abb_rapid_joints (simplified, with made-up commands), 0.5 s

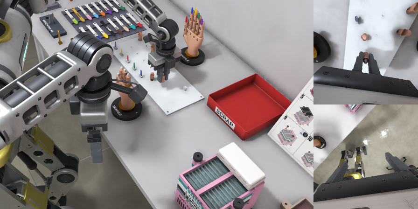R joints -6 122 37 121 -48 95 -135, 296 -274 1157, 0 0 -100, 0 -100 0, 110. L joints 99 35 -126 80 -76 61 158, 513 234 849, 0 0 -100, 88 48 0, 16. Torso joints 408. Base. Camera 334 -767 1758, 11 68 -72, 99 -10 6
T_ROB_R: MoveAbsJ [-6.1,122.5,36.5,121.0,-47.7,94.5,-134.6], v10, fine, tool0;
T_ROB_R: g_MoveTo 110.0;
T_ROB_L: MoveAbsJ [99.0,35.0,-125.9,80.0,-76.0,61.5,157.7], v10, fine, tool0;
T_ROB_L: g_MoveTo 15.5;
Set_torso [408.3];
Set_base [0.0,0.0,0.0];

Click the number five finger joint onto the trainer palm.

T_ROB_L: MoveAbsJ [105.4,36.9,-123.2,92.2,-77.7,65.9,128.2], v150, fine, tool0;
T_ROB_L: g_MoveTo 0.1;
Set_base [-0.1,-0.1,0.0];
